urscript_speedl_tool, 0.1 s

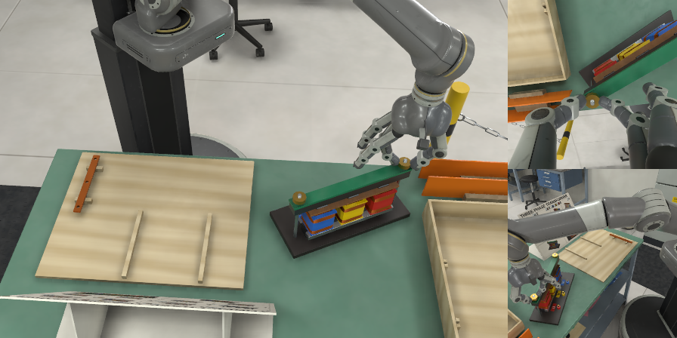R 332 830 767, -1 100 0, -97 -1 23, 20, tips 0 -23 175, 30 96 176, 0 21 177, -30 94 176. Base. Camera 1795, 1 75 66, 100 -1 0

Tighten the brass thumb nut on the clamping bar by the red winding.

speedl(in_tool([0.000, 0.000, 0.000, 0.05, 0.00, 0.75]), a=5)
rq_move(247)
set_thumb([0.000, 0.000, 0.000])
set_index([0.000, 0.000, 0.000])
set_middle([0.000, 0.000, 0.000])
set_ring([0.000, 0.000, 0.000])
set_base([0.000, 0.000, 0.00])
